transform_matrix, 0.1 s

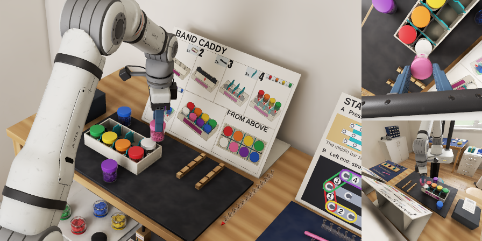R 649 -72 137, 0 0 -100, 94 35 0, 41. Camera -441 -355 954, 80 16 -58, 23 -97 5
matrix: -0.353 0.935 -0.004 0.649 0.935 0.353 0.001 -0.072 0.002 -0.003 -1.000 0.137; gripper: 0.041

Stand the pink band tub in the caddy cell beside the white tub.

matrix: -0.353 0.935 -0.001 0.661 0.935 0.353 0.003 -0.024 0.003 0.000 -1.000 0.133; gripper: 0.031
